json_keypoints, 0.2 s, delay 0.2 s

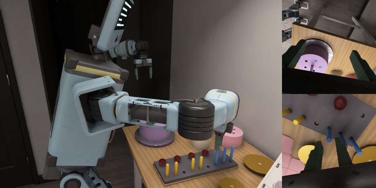R 503 -351 987, 0 0 -100, 83 56 0, 26. L 406 284 1155, 0 -16 -99, 100 0 0, 90. Base. Camera -67 -913 1478, 33 88 -33, 93 -36 -1
{"right": {"points": [503.1, -351.8, 1107.5, 484.1, -364.3, 987.5, 522.1, -338.5, 987.5]}, "left": {"points": [406.0, 302.9, 1273.5, 461.2, 284.3, 1155.0, 351.2, 284.3, 1154.9]}, "base": [0.0, 0.0, 0.000]}

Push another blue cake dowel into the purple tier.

{"right": {"points": [503.5, -351.2, 1100.5, 484.6, -363.7, 980.5, 522.6, -338.0, 980.6]}, "left": {"points": [405.8, 302.7, 1273.6, 461.0, 284.1, 1155.1, 351.0, 284.2, 1154.9]}, "base": [0.0, -0.1, 0.000]}
